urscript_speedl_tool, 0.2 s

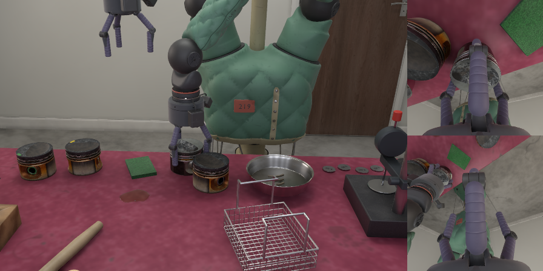R -183 203 937, 0 100 0, -100 0 5, 102. L -39 440 866, 0 100 0, -100 0 5, 81. Camera 475, 0 41 91, 100 0 0

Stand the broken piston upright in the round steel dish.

speedl(in_tool([0.002, 0.001, 0.001, 0.00, 0.00, 0.00]), a=5) # right
rq_move(0) # right
speedl(in_tool([-0.004, -0.001, -0.115, 0.00, 0.00, 0.00]), a=5) # left
rq_move(152) # left
